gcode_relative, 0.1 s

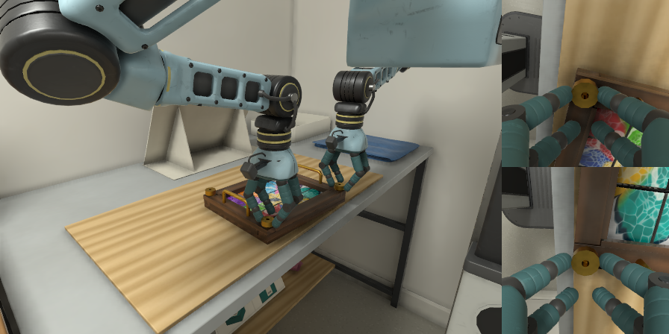R 221 -138 55, 0 0 -100, 100 4 0, 23, tips 19 -19 131, 19 20 131, -19 14 131, -19 -15 131. L 242 101 56, 0 0 -100, 99 16 0, 19, tips 18 17 131, 19 -18 131, -19 -12 130, -19 14 130. Base. Camera -76 490 332, 65 -68 -34, -72 -69 -1

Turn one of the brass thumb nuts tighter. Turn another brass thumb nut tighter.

T1 G91 G1 X0.0 Y0.0 Z0.0 A0.0 B0.0 C0.0 S3.5
T1 M100 (thumb) 0.0 9.0 -5.2
T1 M100 (index) 0.0 -13.2 -8.2
T1 M100 (middle) 0.0 -12.5 -9.1
T1 M100 (ring) 0.0 13.5 -9.1
T2 G91 G1 X0.0 Y0.0 Z0.0 A0.0 B0.0 C0.0 S2.0
T2 M100 (thumb) 0.0 -4.0 -3.1
T2 M100 (index) 0.0 5.9 -5.2
T2 M100 (middle) 0.0 5.2 -4.7
T2 M100 (ring) 0.0 -4.8 -4.7
